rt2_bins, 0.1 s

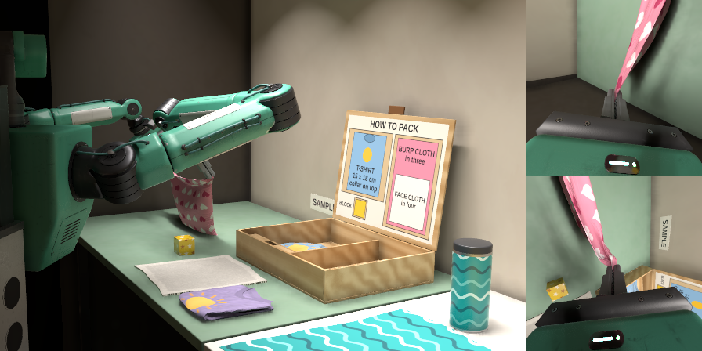R 505 -357 201, 34 -45 -83, 51 -65 56, 2. L 802 -133 196, 34 -45 -83, -50 66 -56, 2. Base. Camera -1345 -789 493, 98 15 -15, 15 -99 0

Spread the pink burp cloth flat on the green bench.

0 124 135 121 130 129 128 254 124 135 121 130 129 128 254 128 128 128
